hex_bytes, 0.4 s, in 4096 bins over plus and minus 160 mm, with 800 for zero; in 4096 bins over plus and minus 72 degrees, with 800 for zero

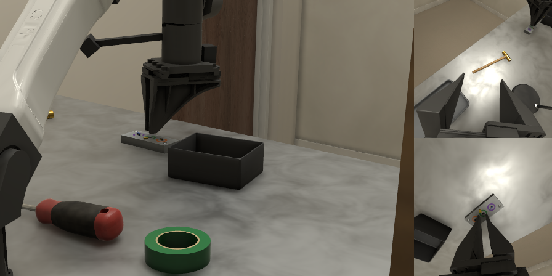R -76 259 962, -1 100 0, -39 0 92, 13. L -417 173 1183, 76 65 6, -2 12 -99, 75. Camera 291, 0 28 96, 100 -2 0

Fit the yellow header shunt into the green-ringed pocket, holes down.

8137D57FD819807800D47800800800800800800000
